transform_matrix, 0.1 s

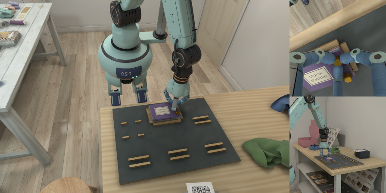R 379 156 39, -1 0 -100, 83 56 -1, 11, tips 0 -14 132, 12 6 132, -11 7 132. Base. Camera 848 -93 615, -68 16 -72, 19 98 4
matrix: -0.562 0.827 -0.005 0.379 0.827 0.562 -0.004 0.156 0.000 -0.006 -1.000 0.039; gripper: 0.011; thumb: 0.000 -0.014 0.132; index: 0.012 0.006 0.132; middle: -0.011 0.007 0.132
base: 0.000 0.000 0.000

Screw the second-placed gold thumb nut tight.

matrix: -0.328 0.945 -0.006 0.379 0.945 0.328 -0.002 0.156 0.000 -0.006 -1.000 0.039; gripper: 0.000; thumb: 0.000 -0.005 0.127; index: 0.000 0.000 0.123; middle: 0.000 0.000 0.123
